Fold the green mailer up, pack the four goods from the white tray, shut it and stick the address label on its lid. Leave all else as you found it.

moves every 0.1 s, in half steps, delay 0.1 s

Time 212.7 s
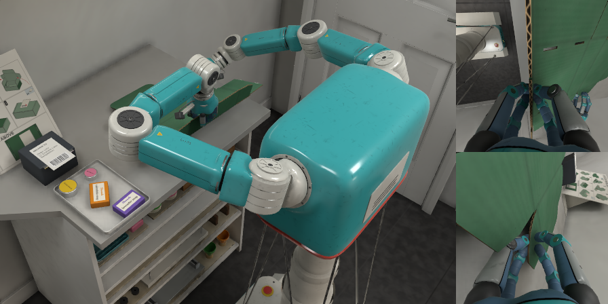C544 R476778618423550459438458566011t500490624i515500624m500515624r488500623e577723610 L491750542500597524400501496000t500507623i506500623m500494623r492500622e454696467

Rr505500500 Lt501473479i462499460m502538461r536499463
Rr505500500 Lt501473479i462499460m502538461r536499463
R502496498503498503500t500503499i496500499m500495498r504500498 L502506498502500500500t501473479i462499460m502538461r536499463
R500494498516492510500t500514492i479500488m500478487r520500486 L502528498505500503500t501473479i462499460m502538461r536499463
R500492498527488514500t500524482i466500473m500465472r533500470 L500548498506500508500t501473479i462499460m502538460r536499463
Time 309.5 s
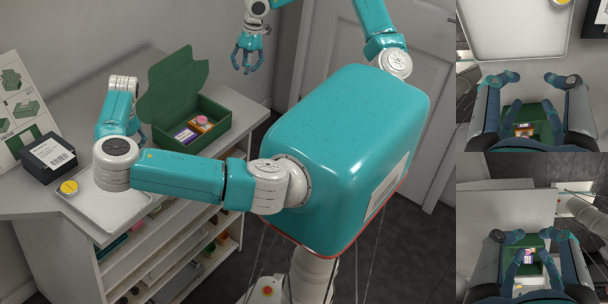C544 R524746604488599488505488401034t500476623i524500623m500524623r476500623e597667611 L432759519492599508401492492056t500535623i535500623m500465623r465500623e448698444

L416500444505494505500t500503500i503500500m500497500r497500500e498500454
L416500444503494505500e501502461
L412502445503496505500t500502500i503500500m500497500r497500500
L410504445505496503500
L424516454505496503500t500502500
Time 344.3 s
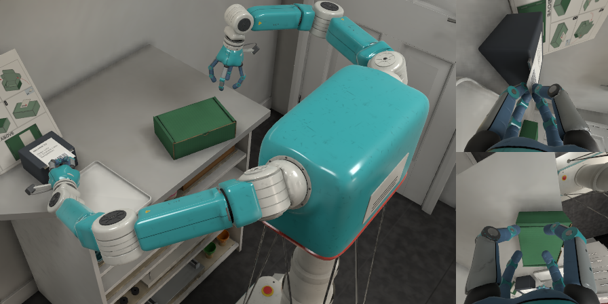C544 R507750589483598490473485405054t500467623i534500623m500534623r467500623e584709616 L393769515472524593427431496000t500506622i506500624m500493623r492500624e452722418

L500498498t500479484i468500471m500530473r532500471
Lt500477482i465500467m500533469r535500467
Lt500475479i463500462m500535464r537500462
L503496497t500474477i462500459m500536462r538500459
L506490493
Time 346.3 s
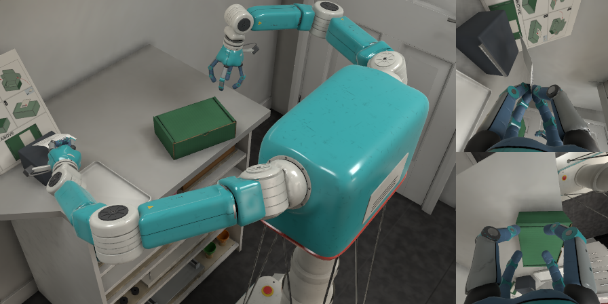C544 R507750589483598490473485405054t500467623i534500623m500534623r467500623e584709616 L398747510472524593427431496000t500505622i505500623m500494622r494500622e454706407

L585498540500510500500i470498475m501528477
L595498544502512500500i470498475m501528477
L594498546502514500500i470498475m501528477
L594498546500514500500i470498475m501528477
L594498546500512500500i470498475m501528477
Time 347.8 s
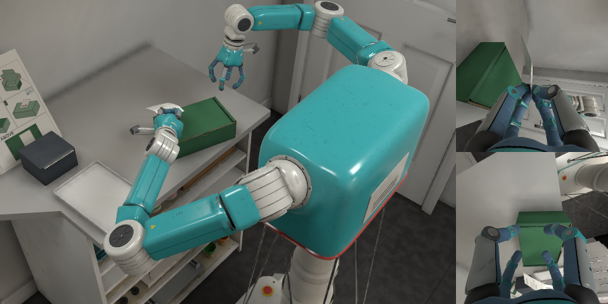C544 R507750589483598490473485405054t500467623i534500623m500534623r467500623e584709616 L470749547504524597430431520000t500505622i505500623m500494622r494500622e456741425

R460504485501498496500t500511497i483500495m500483495r517500495 L576514536500508500500t501480485i471497475m502528477e531560552
R441512479504498493500t500504500i495500500m500495500r505500500 L560526526t501480485i471497475m502528477e538562539
R435512477506500493500t500503501i497500501m500497501r503500501 L543532518t501480485i471497475m502528477e539558525
R439512478506500493500t500501501i500500502m500500502r500500502 L530532511t501480485i471497475m502528477e538552513
R441512479504500493500t500503501i497500501m500497501r503500501 L518528504t501480485i471497475m502528477e537544500
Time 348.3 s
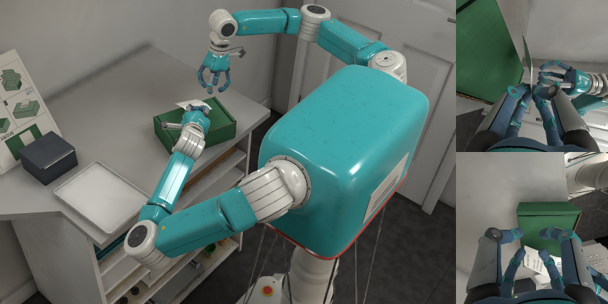C544 R496753585487599491473488404040t500472623i526500622m500526622r475500622e572709609 L489755556510524596431432524000t500505622i506500623m500494622r494500622e464757437

R449514480503500495500t500505500i496500500m500495500r504500500 L507526497t501480485i471497475m502528477e530534493
R461518483505500495500t500505500i495500500m500495500r505500500 L503524495t501480485i471496475m502528477e523524489
R474526486506500493500t500505500 L503516497t501480485i471496475m502528477e516516491
R484528488506500491500t500507497i490500496m500490496r510500496 L503504497t501480485i471496475m502528477
R489530487506500491500t500502500i499500500m500499500r501500500 L502498498t501480485i471496475m502528477
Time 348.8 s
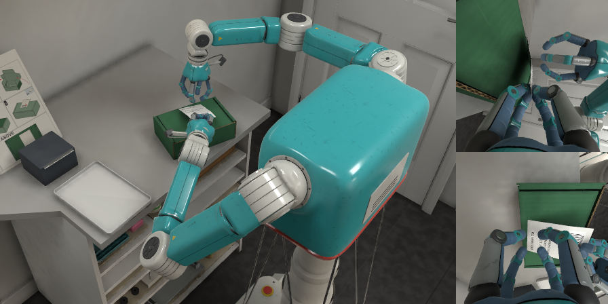C544 R483760580495600496472495404028t500479623i521500623m500520623r480500623e556710595 L491763556510524596431432524000t500505622i506500623m500494622r494500622e472766436

R491532488506500491500 Lt501480485i471496475m502528477
R494524492i503500502 Lt501480485i471496475m502528477
R499508496502500498500 Lt501480485i471496475m503528477
L502496498t501480485i470496475m503528477
Lt501480485i470496475m503528477
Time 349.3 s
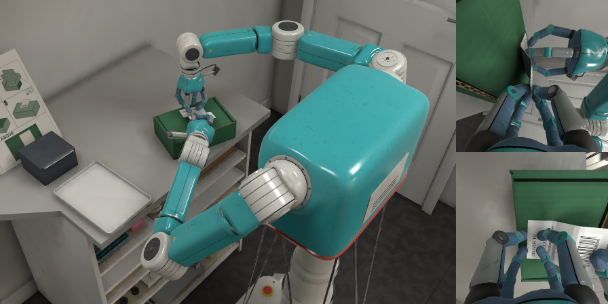C544 R482766579501600499472500404026t500480623i520500623m500519623r481500623e553712590 L491763556510524596431432524000t500505622i506500623m500494622r494500622e472766436

Lt501480485i470496475m503528477
L500496500t501480485i470496475m503528477
R500494498 L499498504500498500500t501480485i470496475m503528477
L500498508500494500500t501480485i470496475m503528477
R501494496 L500498508500494500500t501480485i470496475m503528477
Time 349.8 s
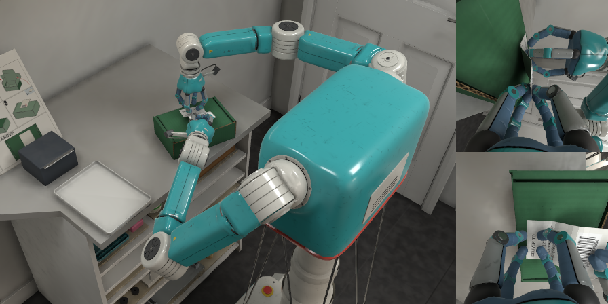C544 R482766579501600499472500404026t500480623i520500623m500519623r481500623e553712590 L491763557509524597431432524000t500505622i506500623m500494622r494500622e473766436

L501496506500496500500t501480485i470496475m503528477e519518508
Lt501480485i470496475m503528477e514512503
Lt501480485i470496475m503528477
Lt501480485i470496475m503528477
Lt501480485i470496475m503528477
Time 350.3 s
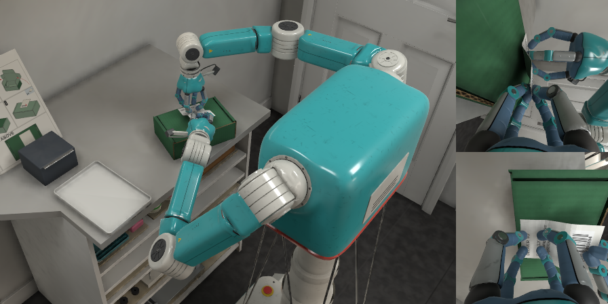C544 R481766578501600499472500404026t500480623i520500623m500519623r481500623e552712590 L491763558506524597430432522000t500505622i506500623m500494622r494500622e476769438

R502498498 Lt501480485i470495475m503528477
R502502498 Lt501480485i470495475m503528477
R502506498 Lt501480485i470495475m503528477
R500508498 Lt501480485i470495475m503528477
R502512498 Lt501477482i468495472m503531472r531500472
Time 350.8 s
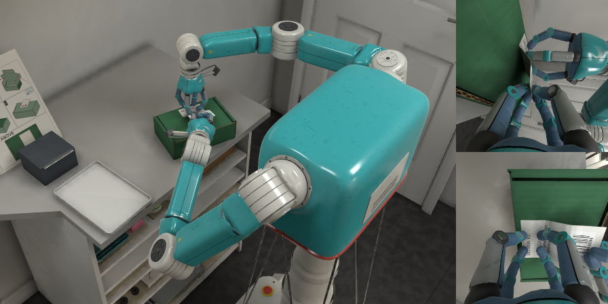C544 R482766578500600499472500404026t500480623i520500623m500519623r481500623e553712590 L491763558506525597430432522000t500505622i506500623m500494622r494500622e476769438

R502496498r498500501 L500498498t501475479i465496467m503534468r534500468
Lt501475479i465496467m503534468
Rr497500502 Lt501475480i465496467m503534468r534500467
Lt501475479i465496467m503533468
L502496500t501476480i465496467m503533469
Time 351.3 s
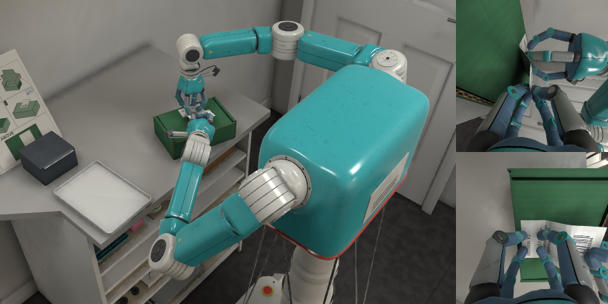C544 R481767578501600499472500404026t500480623i520500623m500520623r481500622e552712590 L491763558506524597430432522000t500505622i506500623m500495622r494500622e476769438

Lt501476479i465496467m503533468
R502500500 Lt501473476i463496462m502536463r536500462
R502506500r497500502 Lt501474477i463496462m502536464
R502508498r496500502 Lt501474477i463496462m503535464
R502508498 Lt502474477i463496462m503535465r536500463
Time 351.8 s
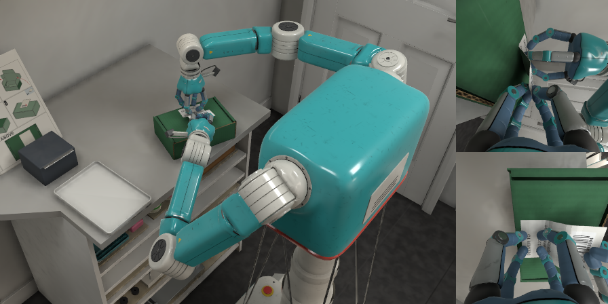C544 R481767578500600499472499404026t500480623i520500623m500520623r482500623e553712590 L491763558506524597430432522000t500505621i506500623m500495622r494500622e476769438

Rr495500502 Lt502474477i463496462m503535465
Rr494500502 Lt502474477i463496462m503535465
Lt502474477i463496462m503535465
Rr493500503 L500494498t501483487i474498480m502524481r525500480
L500490498t500497498i495499497m501505497r505500497
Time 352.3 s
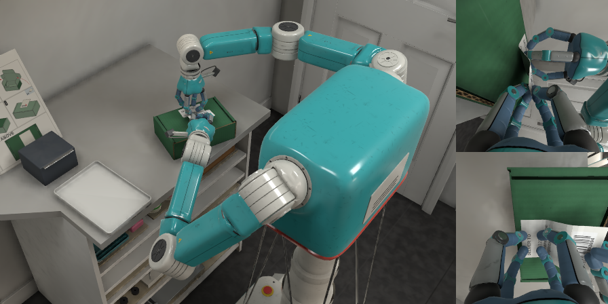C544 R481767578500600500472500404026t500480623i520500623m500520623r482500622e553712590 L491763558506524597430432522000t500505621i506500623m500495622r494500622e476769438

L503488495498502502500t500501500i501500500m500499500r499500500
Rr493500503 L508486483494506501500t500502500i502500500m500498500r498500500
Rr493500503 L510486474489508502500t500503499i503500499m500497499r497500499
Rt500499501 L511486470487510503500t500506500i505500498m500494500r495500499
Rr492500503 L507482469481514504500t500508501i503500496m500490500r492500500
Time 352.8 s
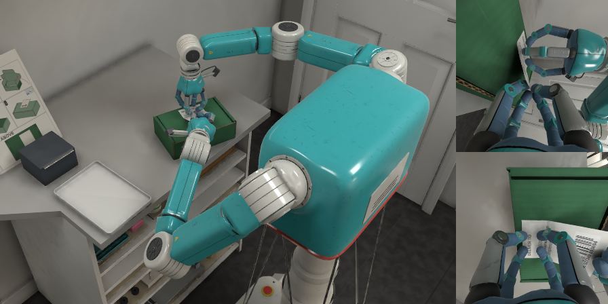C544 R481767578500600499472499404025t500481623i519500623m500520623r481500623e552712590 L492761556509529595431433527003t500508622i515500626m500492623r491500623e473766437

L496472472470520507500t500507502i499500495
L483466478460526512500t500505501i500500496m500495501
Rt500498501 L474462480454530512500
L464460479454528512500t500507500i506500498m500494500r493500500
Rr492500503 L447462482465522511500t500512500i513500499m500489500r488500500
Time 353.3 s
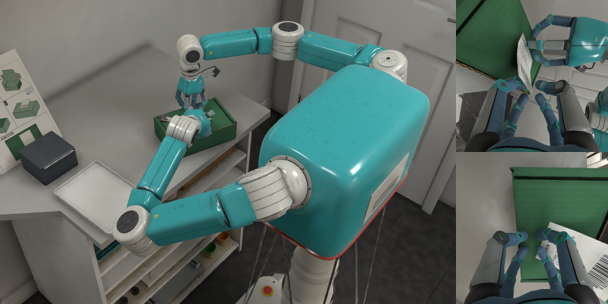C544 R481767578500600499472500404025t500481623i519500623m500519623r481500623e552712590 L490755548524556579445441559021t500517623i518500621m500482623r483500623e455742440

L430462484475518509500t500507500i510500500m500493500r493500500
Rt500497501 L413460484482516508500t500511500i516500500m500488500r488500500
L403460486482514508500t500506500i511500501m500494500r494500500
L401460486482514508500t500513500i518500500m500487500r487500500
L401460486483516511500t500505500i510500501m500494500r494500500
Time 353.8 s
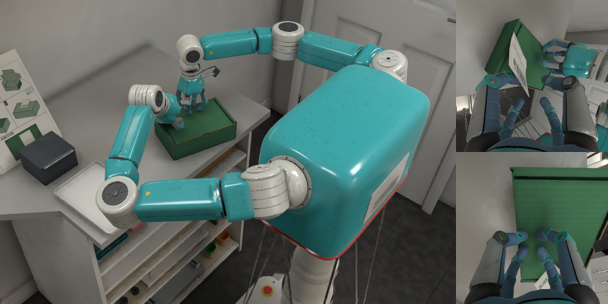C544 R481767578500600500472500404025t500481623i520500623m500520623r481500623e552712590 L469746543530576558461454580046t500530623i534500621m500470623r470500623e449722442

L399460485483516511500t500511500i515500500m500487500r488500500
Rt500496501 L417466487486512509500t500516500i520500499m500483500r483500500
Rr491500503 L456482494t500524500i529500497m500476500r476500500
Lt500527500i535500494m500473500r472500500
Lt500522499i532500491m500477499r477500499
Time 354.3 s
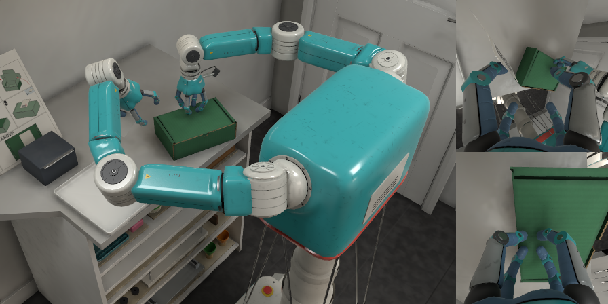C544 R481767578500600500472500404026t500480623i520500623m500520623r481500623e552712590 L447737539530584544474463589087t500551624i560500621m500451624r451500624e448712448

Lr485500499
L500496500498500500500i507500497
Li498500502r498500500
Li492500505m500499500
Li490500507
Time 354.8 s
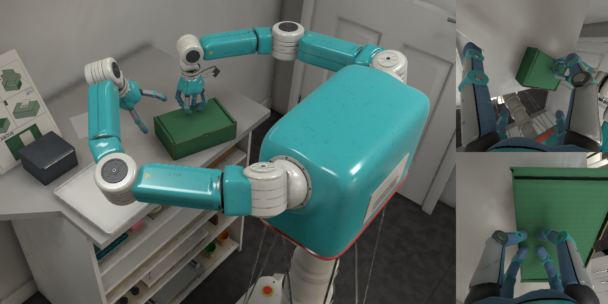C544 R481767578500600500472500404026t500480623i520500623m500520623r481500623e552712590 L447737539530585544474463589126t500573623i590500614m500428623r427500623e448712449

Li489500507
Rr490500503 Li489500506
Li489500505
Li491500503
Li494500502
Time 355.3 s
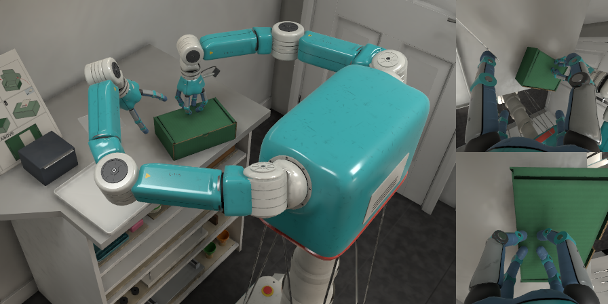C544 R481767578500600500472500404026t500480623i520500623m500520623r481500623e552712590 L447737539530585544474463589126t500573623i575500623m500427623r427500623e448712449

hold
Li499500500
Rt500497502
Li501500499
Li502500499
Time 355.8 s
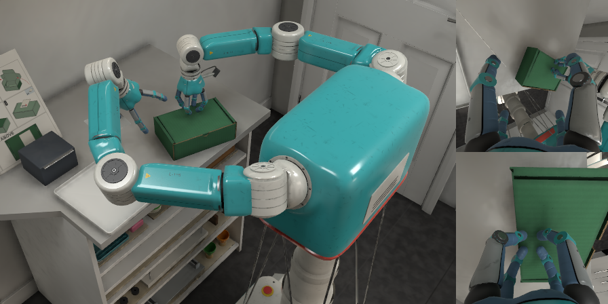C544 R481767578500600500473500404026t500480623i520500623m500520623r481500623e552712590 L447737539530585544474463589126t500573623i569500625m500427623r427500623e448712449

Li503500499
Rr491500503 Li503500499
hold
Li502500499
hold
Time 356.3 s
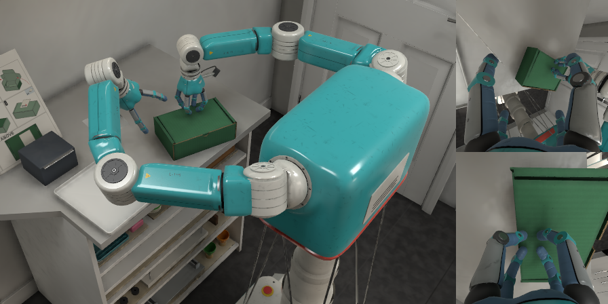C544 R481767578500600500472500404026t500481623i520500623m500520623r479500623e552712590 L447737539530585544474463589126t500573623i572500623m500427623r427500623e448712449

Rr492500503
hold
hold
hold
hold
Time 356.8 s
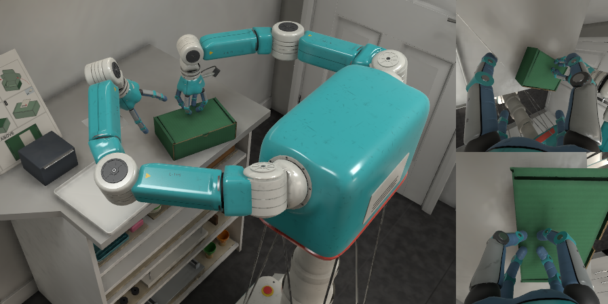C544 R481767578500600500472500404026t500481623i520500623m500520623r480500623e552712590 L447737539530585544474463589126t500573623i573500623m500427623r427500623e448712449

R502500502 L500496500497500503500t500494500i494500500m500506500r505500500
R502494502t500496501 L500496500492500506500t500490500i490500500m500510500r510500500
R502490502r493500503 L502496500490500506500t500488500i487500500m500512500r512500500
R502484500t500500499r495500502 L502494500490500506500t500495501i494500501m500505501r505500501
R504480501t500503499r499500501 L502494500490500508500t500486502i478500502m500522502r521500502
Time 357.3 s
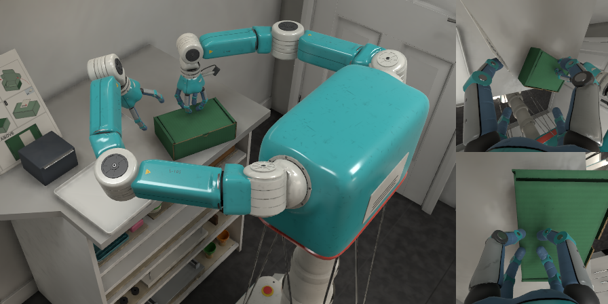C544 R481765578501600499472500404029t500477624i520500623m500520623r473500626e552711590 L447737539526589538475468591109t500561623i561500623m500439623r438500623e449710451

R504478501500500502500t500502499i501500500m500501500r504500498 L502496498490500508500t500480501i469500500m500531500r531500500
R505480503497500503500r506500497 L502496498490500506500t500471498i456500494m500544494r544500494
R509480504497500503500t500499500i503500500m500503500r504500497 L502496500490500506500t500471494i462500488m500538488r539500488
R513478507497500505500m500502500 L502494500490500506500t500470489i467500483m500533483r534500483
R514476511496500507500t500497500i503500500m500503500r498500499 L504494501492500506500t500478490i480500487
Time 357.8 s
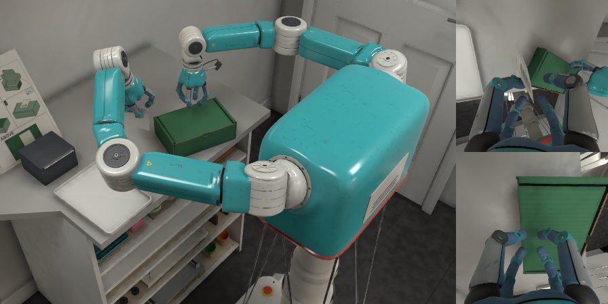C544 R483760579497600497472497404030t500479623i522500623m500522623r478500623e555709594 L447737539521593530477475594022t500524619i512500615m500488615r488500615e449706455

R514476511496500509500r498500500 L504496499492500506500t500507504i522500509m500481508r481500508
R514474509496500509500t500497500i503500500m500503500r497500500 L502496498490500508500t500509508i521500513m500483511r483500511
R514474511496500507500 L500496500490500508500t500510506i513500509m500488508r488500508
R516474512494498507500t500497500i503500500m500503500r497500500 L502494500490500506500t500495499i490500497m500508498r508500498
R516474512494498509500 L502496498490500506500t500494497
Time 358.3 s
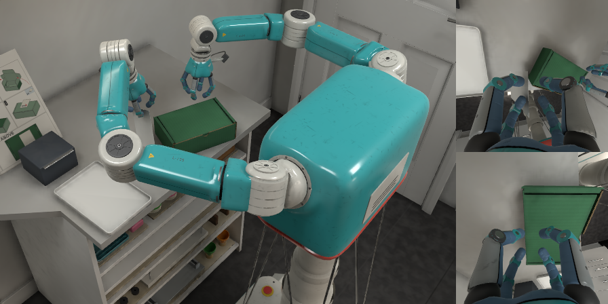C544 R486754583490599494473492404036t500475623i525500623m500524623r475500623e561708600 L447736539515596522478481596035t500525622i524500623m500477622r477500622e450704458

R514476511496500507500m500502500 L502496498490500506500t500495498i490500497m500509497r509500497
R509484506i501500500 Lt500496499i494500498m500506498r506500498
R504494501500500502500 Lt500497500i495500499m500505499r505500499
Lt500499501i500500501m500501501r501500501
Lt500502501i503500502m500497502r497500502
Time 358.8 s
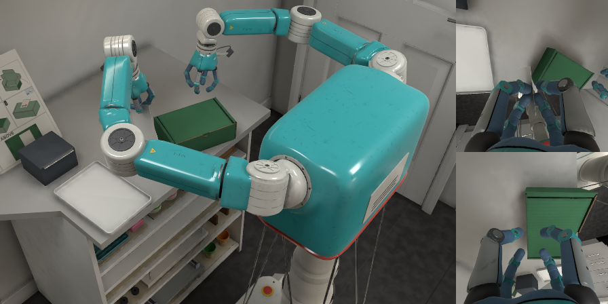C544 R488751585486599491474488404040t500473623i526500623m500527623r474500623e566707605 L447736539512598517479486597014t500517620i510500618m500490618r490500618e451702461

Lt500501500i502500501m500498501r498500501
Li499500500m500500499r500500499
L502498498t500498500i497500499m500503499r503500499
Lt500498499i496500498m500504498r504500498
L502498498t500497499i496500498m500504498r504500498
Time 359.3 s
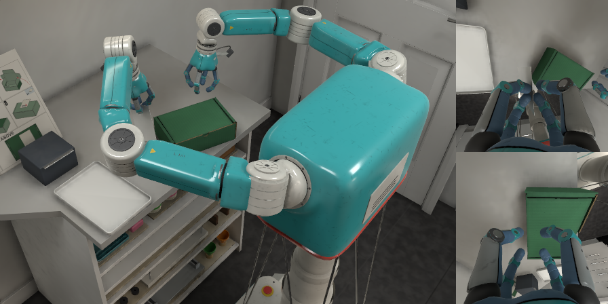C544 R488751585486599491474488404040t500473623i527500623m500527623r474500623e566707605 L447736539512598517479486597015t500518620i510500619m500489619r489500619e451702461

Lt500497499i496500498m500504498r504500498
Lt500494498i493500497m500507497r507500497
Lt500494498i493500497m500508497r508500497
Lt500494498i492500496m500509496r508500496
Lt500495498i490500495m500511495r510500495
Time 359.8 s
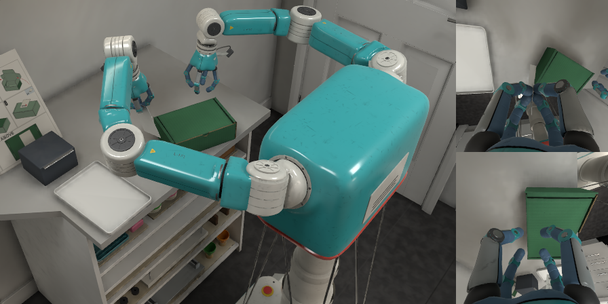C544 R488751585486599491474488404040t500473623i527500623m500527623r474500623e566707604 L447736539512598517479486597005t500511618i507500618m500492618r493500618e451702461

L502498498t500495498i489500494m500512494r512500494
L516498502507484504500t500495498i488500493m500513493r513500493
L533500507517464508500t500494497i487500492m500514491r514500491
L543500508522454511500i486500491m500515490r515500489
L545500510522452511500t500494496i485500490m500516489r517500488
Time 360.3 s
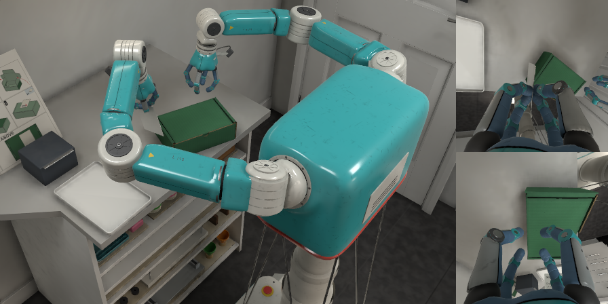C544 R488751585486599491474488404040t500473623i527500623m500527623r474500623e566707604 L452737541502596529459475588003t500509618i506500618m500493619r493500619e450703456

L545500510523452509500t500493496i484500489m500517488r518500487
L544500512523450509500t500492495i483500488m500518487r519500486
L545502510520450511500i482500487m500519486r520500485
L547502511522452511500t500491495i481500486m500520485r521499484
L548502513524450510500t500491494i481500485m500521484r522499483
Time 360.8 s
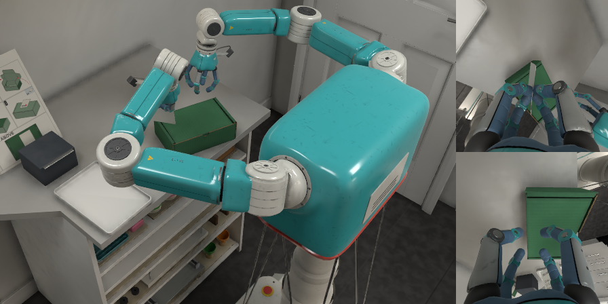C544 R488751585486599491474488404040t500473623i527500623m500527623r474500623e566707604 L462738544478588541432456558002t500508618i506500618m500493619r494500619e449704455

R500496498 L550502515524448510500t500490493i480500484m500522483r523499481
L551504518524450510500i479500483m500523482r524499480
L551508520524454510500t500489492i478500482m500524481r524499479
L549512521524464512500t500491494i480500484m500522483r523499481
L548516525522474511500t500492495i482500486m500520485r521499483e531510562
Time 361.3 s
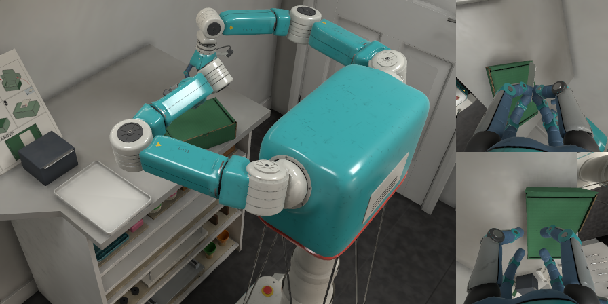C544 R488751585486599491474488404040t500473623i527500623m500527623r474500623e566707604 L475740550450574544421440512001t500508618i505500618m500493619r494500619e454707470

L547520527521484509500r521499483e532490557
L546524531519490508500r522499483e533480553
L549530536520496511500e537478554
L551532538520500511500m499520485r522499483e543492555
L537522525515500507500m499520485r522499482e530502538
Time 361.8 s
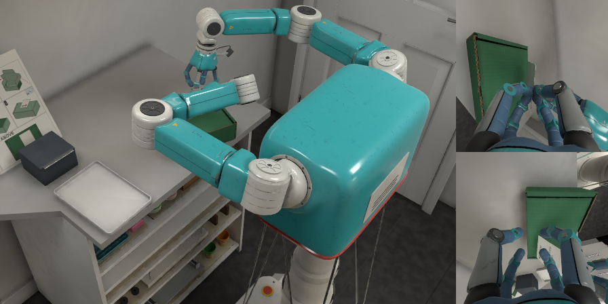C544 R488751585486599491474488404040t500473623i527500623m500527623r474500623e566707604 L487747559438559551428432491001t500508618i505500618m500493619r494500619e463705486

L517508508m499520485r522499482
Lm499520485r522499482
Li482499486m499520485r522499482
Li482499486m499520485r522499482
L499498504503500495500
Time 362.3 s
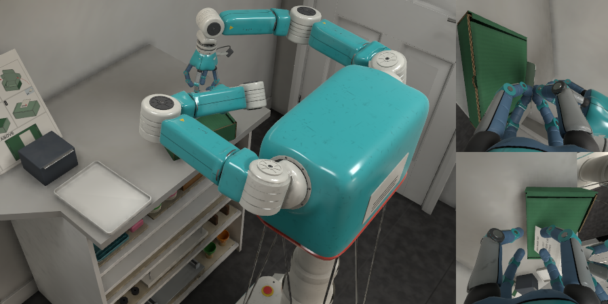C544 R488751585486599491474488404040t500473623i527500623m500527623r474500623e565707604 L491749561436555554429430488001t500508618i505500618m500493619r494500619e467705491

L496502507507500489500t500493495i482499486m499520485r522499482
L496504509507498487500i482499486m499520485r522499482
L498504510507498487500i482499486m499520485r522499481
L501506504504498491500i482499486m499520485r522499481
L503512495i482499486m499520485r522498481
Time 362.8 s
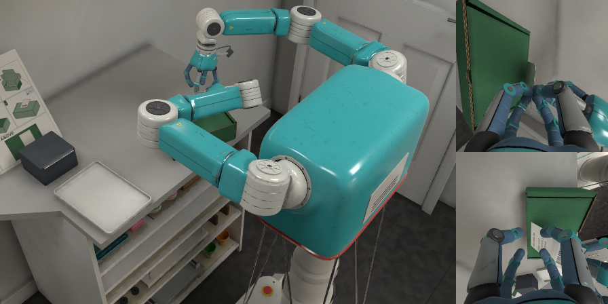C544 R488751585486599491474488404040t500473623i527500623m500527623r474500623e566708604 L490750564441558556423439483002t500508618i505500618m500493619r494500619e466707489

L507518489i482499486m498520485r522498481
R500498498t500503500i497500500m500497500r502500500 L509518486i482499486m498520485r522498481
R493506486505500495500t500506500i495500500m500495500r505500500 L509518486i482499486m498520485r522498481
R481516473511500488500t500508500i492500500m500493500r507500500 L509520486i482499486m498520485r522498481
R473520465515502487500t500503499i496500499m500497499r504500499 L507520487i482499486m498520485r523498481
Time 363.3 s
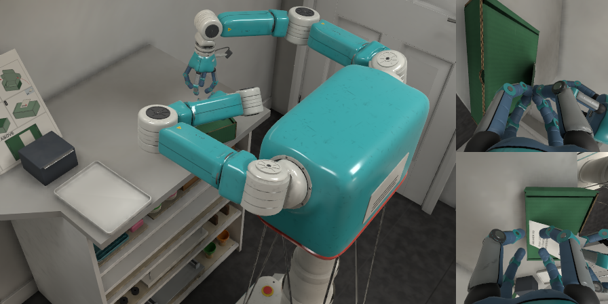C544 R487752583489599494473491404034t500477623i524500623m500524623r476500623e564707603 L492756561442559556422439483002t500508618i505500618m500493619r494500619e466711489

R475522468515502487500t500511495i484500493m500484493r515500493 L504520491t499493496i482499486m498520485r523498481
R483524476510500490500t500505500i495500500m500495500r505500500 L506520493t499493496i482499486m498520485r523498481
R493526486505500495500t500503501m500498501r502500501 L506520491t499493496i482499486m498520485r523498481
R500526492502500498500t500500502i501500503m500501503r498500503 L505512495i482499486m498520485r523498480
R501526494t500502499i497500499m500497499r503500499 Li482499486m498520485r523498480
